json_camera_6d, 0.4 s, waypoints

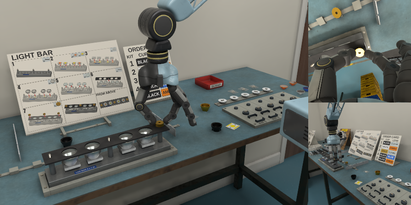R 16 46 907, 3 92 38, 100 -6 7, 19, tips 0 -21 175, 30 96 175, 0 21 177, -30 96 176. Base. Camera 1308, -4 -92 -39
{"arm": {"position": [0.016, 0.046, 0.907], "rotation": [-0.086, -0.380, 0.921, 0.996, -0.062, 0.068], "gripper": 0.019, "thumb": [0.000, -0.021, 0.175], "index": [0.030, 0.096, 0.175], "middle": [0.000, 0.021, 0.177], "ring": [-0.030, 0.096, 0.176]}, "base": [0.000, 0.000, 0.000]}

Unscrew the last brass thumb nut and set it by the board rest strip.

{"arm": {"position": [0.016, 0.048, 0.907], "rotation": [0.474, -0.354, 0.806, 0.880, 0.161, -0.447], "gripper": 0.038, "thumb": [0.000, -0.032, 0.176], "index": [0.030, 0.119, 0.162], "middle": [0.000, 0.028, 0.177], "ring": [-0.030, 0.117, 0.163]}, "base": [0.000, 0.000, 0.000]}
